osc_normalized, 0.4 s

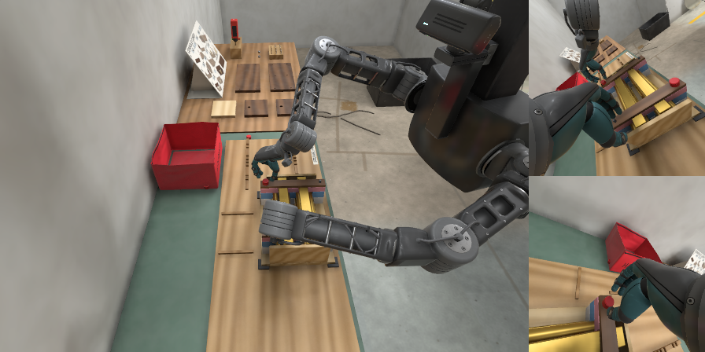R 600 -138 936, 1 -1 -100, 71 -70 1, 31, tips 15 24 124, 24 70 125, 6 70 125, -10 40 66. L 635 116 968, 0 0 -100, 24 97 0, 36, tips 15 -21 124, 24 -72 125, 6 -73 126, -10 -41 66. Base. Camera 811 600 1698, -19 -68 -70, -96 28 -1

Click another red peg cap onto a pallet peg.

[-0.044, -0.491, 0.011, 0.001, 0.010, 0.163, 0.35, 0.000, 0.000, 0.000, 0.000, 0.000, 0.000, 0.000, 0.000, 0.000, 0.000, 0.000, 0.000, 0.000, 0.000, 0.000, 0.000, 0.000, 0.000, 0.25, 0.000, 0.000, 0.000, 0.000, 0.000, 0.000, 0.000, 0.000, 0.000, 0.000, 0.000, 0.000, 0.000, 0.000, 0.000]
